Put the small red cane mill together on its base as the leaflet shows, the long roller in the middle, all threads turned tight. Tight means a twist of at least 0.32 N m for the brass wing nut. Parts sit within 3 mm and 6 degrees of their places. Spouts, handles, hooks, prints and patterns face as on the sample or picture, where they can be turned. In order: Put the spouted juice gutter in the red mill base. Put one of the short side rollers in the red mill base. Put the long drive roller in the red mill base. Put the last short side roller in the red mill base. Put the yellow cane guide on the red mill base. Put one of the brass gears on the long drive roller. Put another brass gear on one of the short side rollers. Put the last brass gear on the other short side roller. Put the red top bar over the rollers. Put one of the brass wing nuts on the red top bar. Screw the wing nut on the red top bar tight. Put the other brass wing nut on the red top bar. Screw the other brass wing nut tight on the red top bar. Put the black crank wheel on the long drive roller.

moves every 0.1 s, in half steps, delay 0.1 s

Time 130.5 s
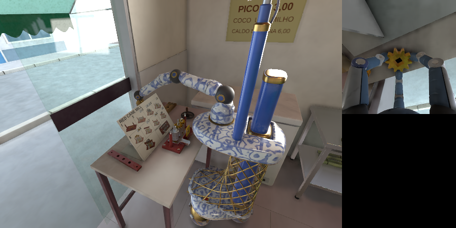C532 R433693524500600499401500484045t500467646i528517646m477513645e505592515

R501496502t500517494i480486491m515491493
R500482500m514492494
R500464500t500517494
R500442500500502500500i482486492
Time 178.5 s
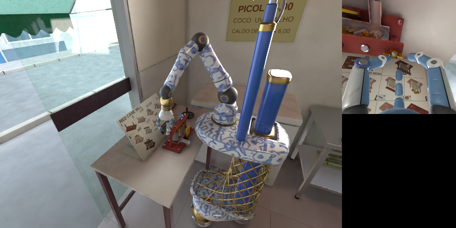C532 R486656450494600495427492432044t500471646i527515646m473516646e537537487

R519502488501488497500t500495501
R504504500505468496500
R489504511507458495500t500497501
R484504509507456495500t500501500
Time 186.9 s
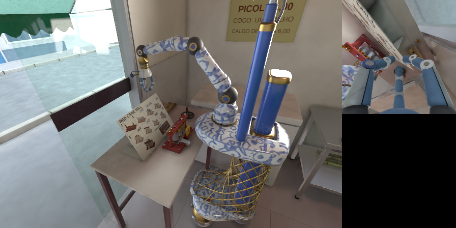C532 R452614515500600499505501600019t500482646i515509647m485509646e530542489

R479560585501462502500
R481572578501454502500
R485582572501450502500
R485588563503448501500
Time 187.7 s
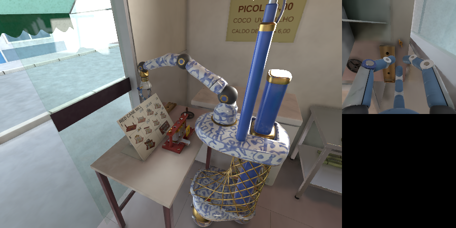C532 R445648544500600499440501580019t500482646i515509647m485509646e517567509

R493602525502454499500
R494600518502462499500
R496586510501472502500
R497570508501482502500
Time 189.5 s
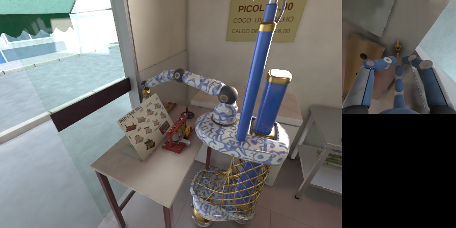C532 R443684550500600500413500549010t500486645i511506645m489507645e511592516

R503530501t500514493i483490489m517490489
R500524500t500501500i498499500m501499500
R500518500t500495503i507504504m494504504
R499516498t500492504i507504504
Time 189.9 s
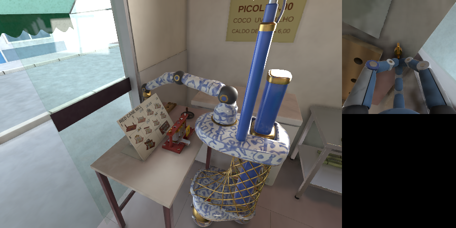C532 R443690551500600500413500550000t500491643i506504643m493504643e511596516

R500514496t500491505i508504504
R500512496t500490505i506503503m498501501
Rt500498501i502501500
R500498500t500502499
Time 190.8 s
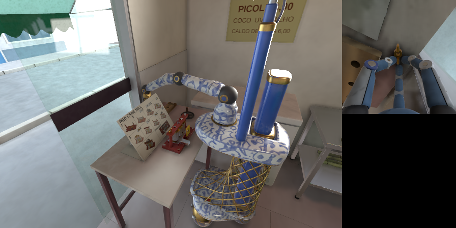C532 R443692550500600500413500550014t500485647i513508646m487507647e510597516

Rt500505500i496498500m504497500
Rt500505500i496498500m504497500
Rt500501500i498499500m504497500
Ri501500500m505498500
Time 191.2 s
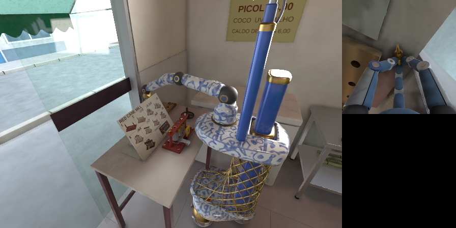C532 R443692550500600500413500550004t500490647i509506647m492504647e510597516

Rt500504498i496496498m504498498
Rt500509495i491494494m508496494
Ri489493494m508496494
Rt500508496m507496495
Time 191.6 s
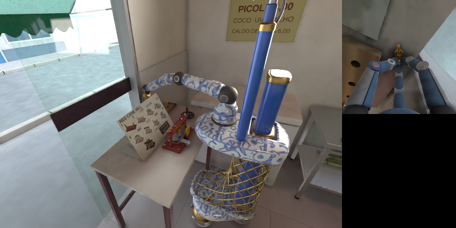C532 R443692550500600500413500550000t500492646i509506646m495503646e510597516

R500498500m506496496
R500494500e504498505
R500484500e507490506
R503468501
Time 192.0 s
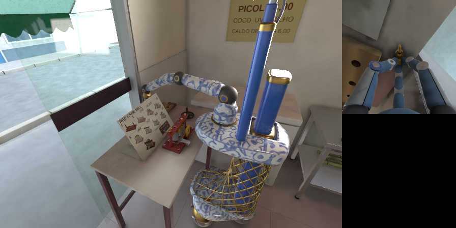C532 R443691550500600500413500550000t500492646i508506646m495502645e511597517

R504446500
R508422499
R513406499
R519400499
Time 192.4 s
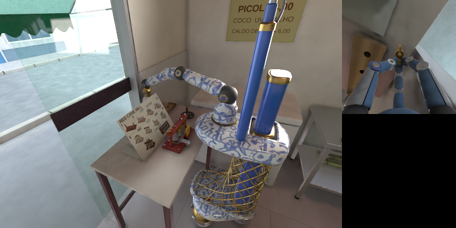C532 R444678550499600500413500550000t500492646i508506646m495502645e513588517

R524400496t500509495i490491493m508497495
R531400496t500510495i489490492m509496494
R541402494t500511494i488490491m510495493
R552408494499498498500m509495494
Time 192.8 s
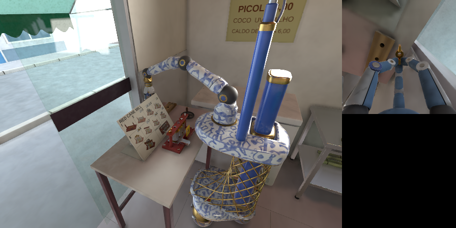C532 R450656550499600500413499550000t500492646i508506646m495502645e519571516

R562418492499492498500
R574426491499482498500
R584438489498470496500
R591452484498462496500e577438487
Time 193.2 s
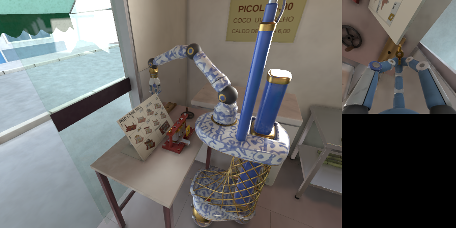C532 R464639548500600501409499541000t500492646i508506646m495502645e532554512

R595472478497456497500
R597488472497450497500
R587506464497448497500
R570522455498450496500
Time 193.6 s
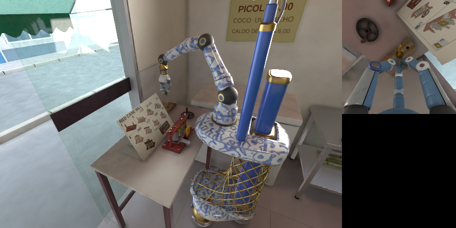C532 R485634543501600500400501509000t500492646i508506646m495502645e548541508

R553532445498452496500i488489491m509496495
R533534434497452497500
R525534420497450497500
R526528411497450497500
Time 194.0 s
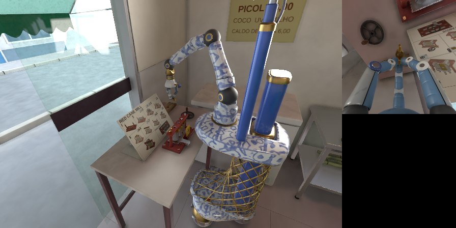C532 R495641530502600499404502472000t500492646i508506646m495502645e556535502

R536522411497452497500
R551518420496456500500
R555516436496466500500
R550514455497476499500
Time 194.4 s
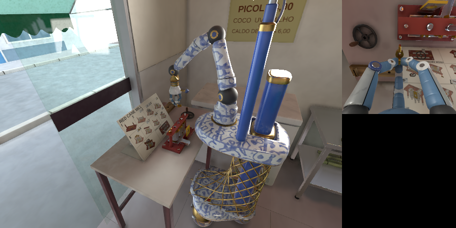C532 R504646512503600499419502441000t500492646i508506646m495502645e560530494

R538514471497484499500
R529512481497492499500t500510495i490489493m506497497
R520510490499496498500t500508496i492490494m504499498
R512510493
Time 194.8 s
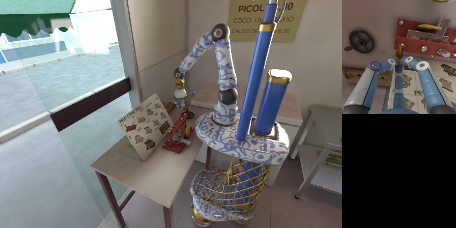C532 R512649506504600498425502433000t500492646i508506646m495502645e563528489

R507508495
Rm504498498
hold
hold
hold
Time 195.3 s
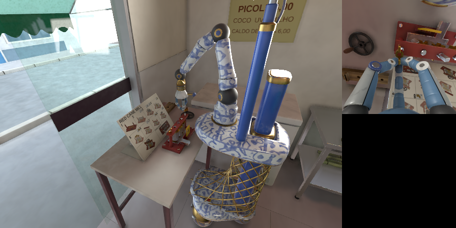C532 R513650505504600498426502433000t500492646i508505646m495503646e563528488

hold
R497504497
R495506493499500498500
R495508493498500496500
R495510493
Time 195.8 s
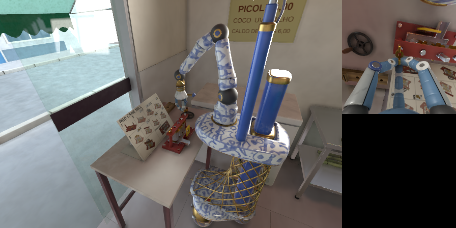C532 R512651504505600498426502433000t500492646i508505646m495503646e562528489

R496510495497500499500
R497508499
R500504500
R500502500
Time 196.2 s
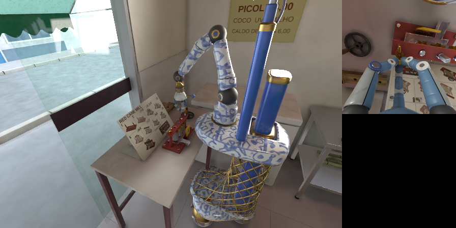C532 R512653503506600497426502433000t500492646i508505646m495503646e561529492

hold
hold
hold
R501502497502502499500
R501506497
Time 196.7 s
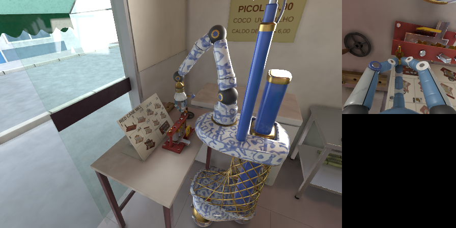C532 R512653503506600497426502433000t500492646i508505646m495503646e560530492

R500510500
R500512500
R500512500
R500512500
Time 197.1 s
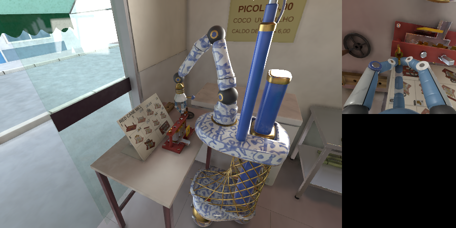C532 R512655503507600497425503434000t500492646i508505646m495503646e559530494

hold
R500502500
Rt500510495i490490493
Ri489490492m504497498
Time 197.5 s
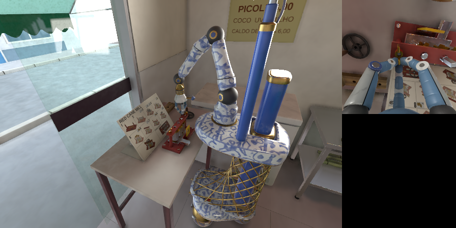C532 R512657503507600497425503434000t500492646i508505646m495503646e558531495

Rt500509495i491490493m503498498
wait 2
Rt500505498i495495497m502499499
Rt500500501i499500500m500500501
Rt500499500i501500500m499501500
Rt500499500i501501500m498501500
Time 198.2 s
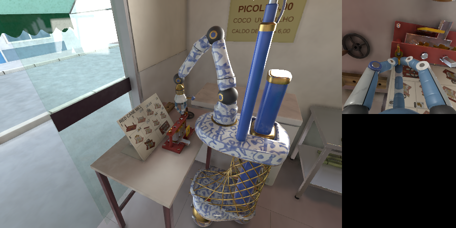C532 R512657503506600497425503434001t500491647i509505647m495502646e558531494

Rt500498499i502501499
Rt500497499i502501499m497502500
Rt500491499i507504499m491505500
Rt500487500i512507501m486508501
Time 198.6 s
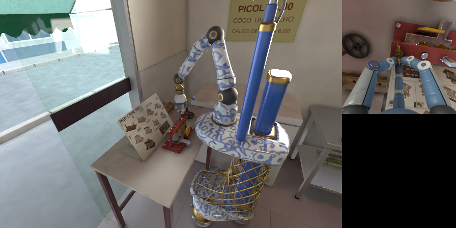C532 R512657503506600497425503434006t500488647i511506646m493504646e558531494

Rt500484500i515509501m483510501
Rt500488501i511506501m487508501
Rt500493500m492505500
hold
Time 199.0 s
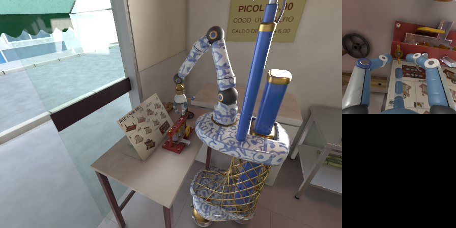C532 R512657503506600497425503434039t500472647i524514647m477513647e558531495

hold
hold
R502498495500498504500
R505496487500494515500
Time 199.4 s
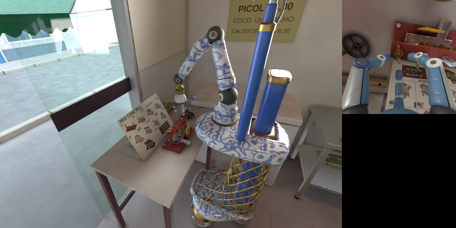C532 R512657503506600497425503434045t500469646i527515647m474515647e558531494

R512496482500494520500
R520496481497498514500e532488482
R519498479496500506500e523492488
R513500475496500502500e511494485
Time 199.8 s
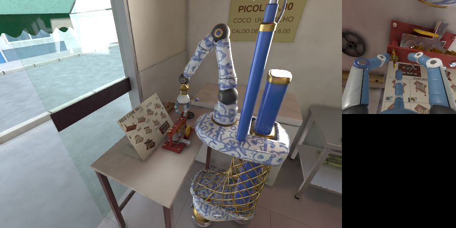C532 R515656499495600496427494432045t500469646i527515647m473515647e564528490

R505500470
R494500470
R485500474
R476500480
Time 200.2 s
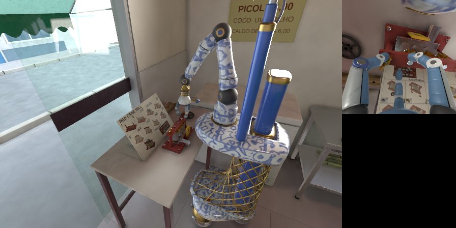C532 R515656493495600496427493431047t500467647i527515647m473515647e565527487

R470500491t500504499
R468500502t500505499
R471500512t500505499
R475500523t500505499
